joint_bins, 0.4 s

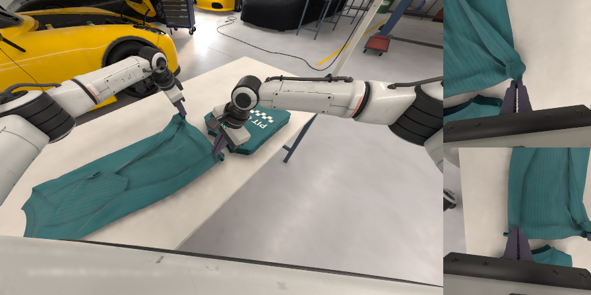R joints 90 15 -99 89 92 -63 -57, 469 60 71, 5 31 -95, 75 61 24, 2. L joints 80 30 -78 57 -105 74 -22, 674 239 72, 28 -7 -96, 73 66 16, 5. Torso joints 341. Base. Head 6 52. Camera 145 8 503, 62 6 -78, 10 -100 0

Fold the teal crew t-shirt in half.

128 124 129 122 128 127 126 9 127 128 129 128 129 127 128 14 128 128 128 128 128 128
